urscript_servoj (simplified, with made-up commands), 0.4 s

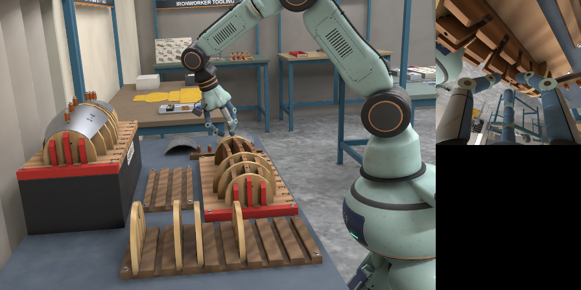R joints 27 22 95 -11 72 51, 357 -254 167, -35 -10 -93, 28 -96 0, 30, tips 0 -23 147, 19 12 146, -20 12 146. Torso joints 262. Base. Camera 489 1104 517, -7 -96 -28, -100 9 -5
servoj([0.4743, 0.3809, 1.6516, -0.1936, 1.2514, 0.8925])
rq_move(202)
set_thumb([0.000, -0.023, 0.147])
set_index([0.019, 0.012, 0.146])
set_middle([-0.020, 0.012, 0.146])
set_torso([0.262])
set_base([0.000, 0.000, 0.0000])

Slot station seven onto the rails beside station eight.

servoj([0.1947, 0.2591, 1.8320, -0.2465, 1.1738, 0.8834])
rq_move(201)
set_thumb([0.000, -0.022, 0.147])
set_index([0.020, 0.012, 0.147])
set_middle([-0.021, 0.012, 0.147])
set_base([0.000, 0.000, -0.0001])
